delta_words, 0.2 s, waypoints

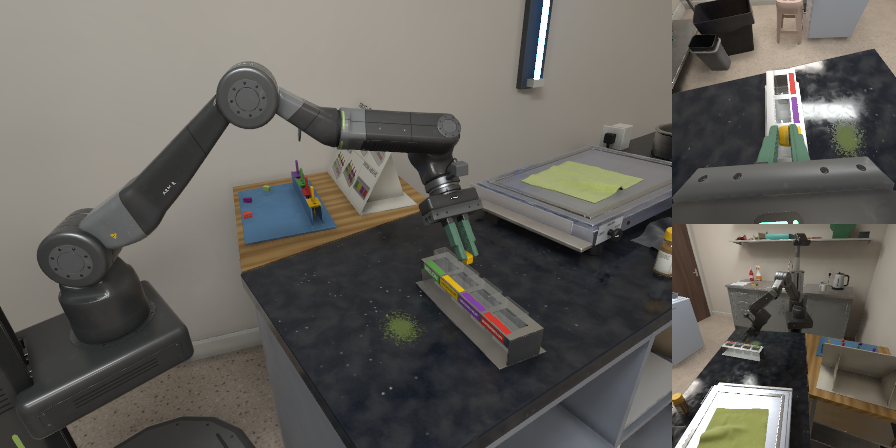R 219 435 700, 22 77 -61, -94 0 -34, 15. Base. Camera 1366, -4 45 89, 100 8 0

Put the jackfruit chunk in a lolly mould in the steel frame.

R down 3 away 1 tipaway 0 close 3 B500500500
